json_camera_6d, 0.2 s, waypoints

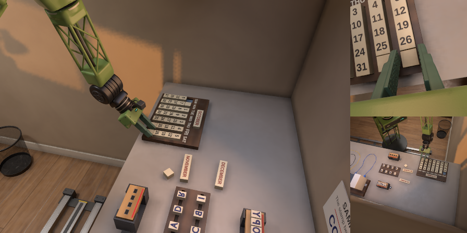R -89 62 980, 64 68 37, -23 63 -74, 31. Base. Camera 702, 0 -77 -64
{"arm": {"position": [-0.089, 0.062, 0.980], "rotation": [0.735, -0.387, -0.557, -0.234, 0.626, -0.744], "gripper": 0.031}, "base": [0.000, 0.000, 0.000]}

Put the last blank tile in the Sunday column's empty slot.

{"arm": {"position": [-0.089, 0.051, 0.969], "rotation": [0.735, -0.386, -0.557, -0.235, 0.626, -0.743], "gripper": 0.031}, "base": [0.000, 0.000, 0.000]}
